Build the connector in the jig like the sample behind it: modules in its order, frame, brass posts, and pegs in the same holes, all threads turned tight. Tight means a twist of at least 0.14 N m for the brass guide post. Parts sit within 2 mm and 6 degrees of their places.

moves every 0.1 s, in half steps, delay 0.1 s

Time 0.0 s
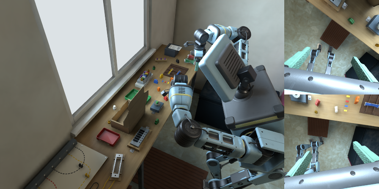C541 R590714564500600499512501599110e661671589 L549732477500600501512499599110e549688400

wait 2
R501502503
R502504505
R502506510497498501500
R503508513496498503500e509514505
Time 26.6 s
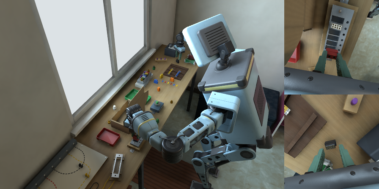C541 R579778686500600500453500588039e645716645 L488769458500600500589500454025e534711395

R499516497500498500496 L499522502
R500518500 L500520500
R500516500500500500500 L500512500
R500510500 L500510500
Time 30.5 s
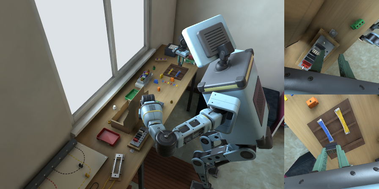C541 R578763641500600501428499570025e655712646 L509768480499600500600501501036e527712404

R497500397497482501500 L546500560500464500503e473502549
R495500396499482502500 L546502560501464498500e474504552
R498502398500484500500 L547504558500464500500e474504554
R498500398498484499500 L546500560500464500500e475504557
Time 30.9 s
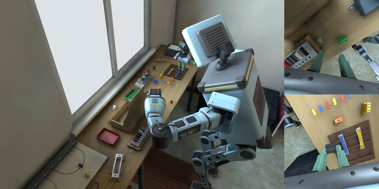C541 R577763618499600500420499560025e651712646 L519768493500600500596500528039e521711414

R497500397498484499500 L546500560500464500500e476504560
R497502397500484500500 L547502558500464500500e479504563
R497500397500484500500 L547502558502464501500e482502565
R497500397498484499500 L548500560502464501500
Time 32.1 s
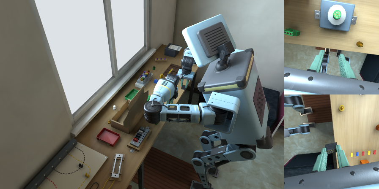C541 R576763567500600500407500536025e614713635 L547769527500600500554500584039e514714457

hold
hold
hold
B500501500
B500503499
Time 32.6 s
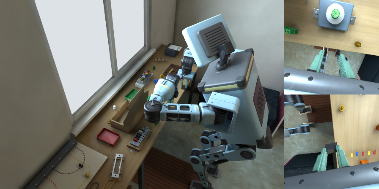C541 R576763567500600500406500535025e614714635 L547769528500600500552500585039e514715458

B501507499
B502511498
B502515497
B502518496
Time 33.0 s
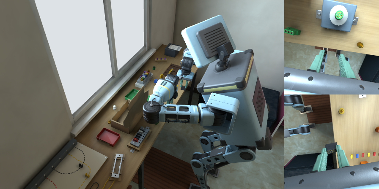C541 R575763565500600499407500536025e612714633 L545769525500600500552500585039e512715456

B502521496
B503524495
B504527495
B504529494
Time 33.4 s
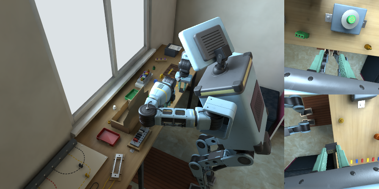C541 R570763557499600500407500537025e609714626 L540769519500600500554500584039e507715450

B504531494
B504533493
B505535493
B505537493
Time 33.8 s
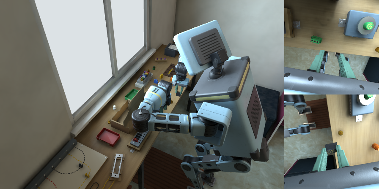C541 R564763547500600500408500539025e604714615 L533769509500600500555500583039e498715442

L500500500 B505538492
B505539492
B505539492
B505538492
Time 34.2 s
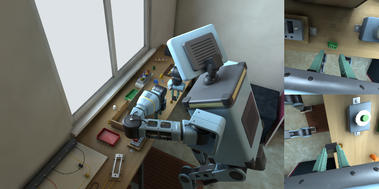C541 R555763535500600500409500541025e597714603 L524769498500600500557500582039e487715432

B505538492
B505538493
B505537493
B505535493
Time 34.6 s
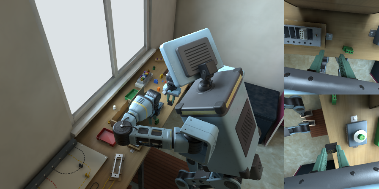C541 R546763523500600500410500543025e590714590 L514769487500600500559500581039e476715421

B505533493
B504531494
B504529494
B504526495
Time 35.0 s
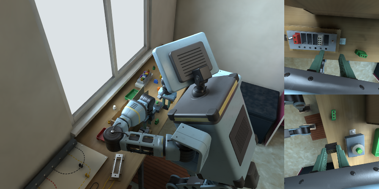C541 R538763514500600500411500545025e583714579 L506769477500600500561500580039e466715413

B503523495
B502520496
B502518497
B502514497
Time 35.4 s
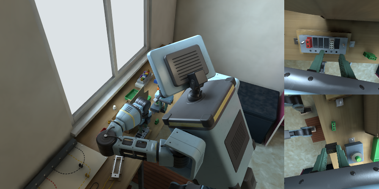C541 R533763507500600500411500546025e579714571 L500769471500600500562500579039e459715407

B502510498
B501507499
hold
hold
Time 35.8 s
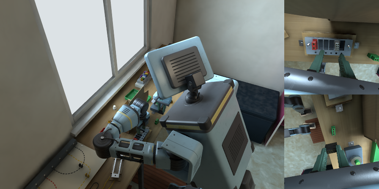C541 R531763504500600500412500547025e576713567 L497769469500600500562500578039e455715404

hold
hold
hold
hold
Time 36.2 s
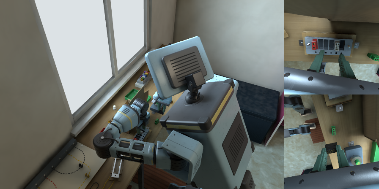C541 R531763504500600500412500547025e576714567 L497769469500600500562500578039e455715404

L488500485
L474500468
L458500451
R496500495 L445500440
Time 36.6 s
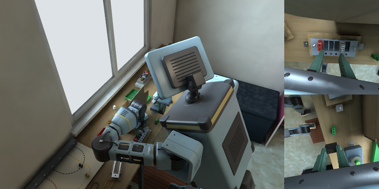C541 R531763504500600500412500547025e576714567 L493769464500600500562500578039e455715399

R481500479 L436500436
R462500460 L431500438
R443500439 L423500445e505490415
R430500426 L416502457500498500500e508488432
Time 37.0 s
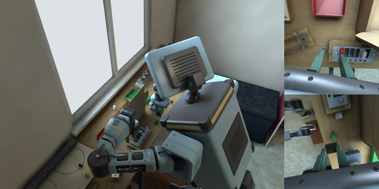C541 R525763498500600500412500547025e570714564 L479769451500600500562500578039e454715380

R426500421 L411500481
R426500421 L409500503
R427498424499498502500 L415500521
R427500424e430494421 L426502530
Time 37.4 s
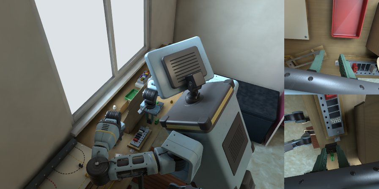C541 R509763481500600500411500547025e550714550 L459769448501600500561499579039e455713370

R428506425e437494421 L443502527
R435514430 L460500520
R457530453 L478498511
R480544478
